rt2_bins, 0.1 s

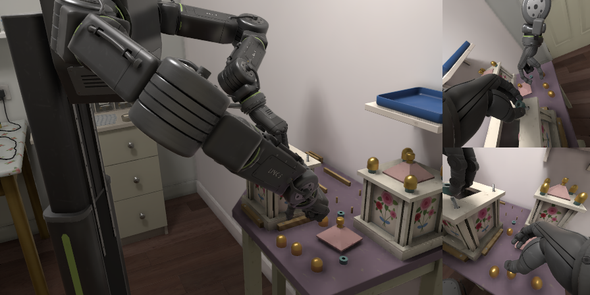R 448 -140 94, -29 40 -87, 87 49 -6, 33, tips 12 17 105, 20 62 105, 5 62 105, -8 34 56, -17 33 50. L 394 -39 189, 0 0 -100, -84 55 0, 11, tips 12 -27 104, 19 -51 105, 5 -51 105, -9 -36 47, -18 -35 43. Base. Camera 352 -877 555, -8 92 -37, 100 6 -6

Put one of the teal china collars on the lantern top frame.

0 128 128 128 128 128 128 151 128 128 128 128 128 128 128 128 128 128 128 128 128 128 128 127 128 126 128 126 128 255 128 128 128 128 128 128 128 128 128 128 128 128 128 128 128 128 128 128
